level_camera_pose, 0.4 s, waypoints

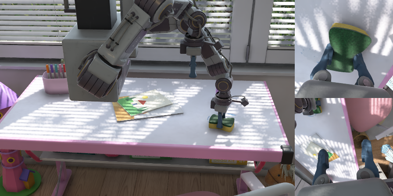R 145 550 1193, 0 100 0, -11 0 -99, 72. L 283 840 1308, 1 100 0, -40 0 -92, 37. Base. Camera 863, -1 48 87, 100 2 0
R536638548500600500489500401072 L571710577501600500460500408037 B500500500

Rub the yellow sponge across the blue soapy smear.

L564710588500600500460500408035
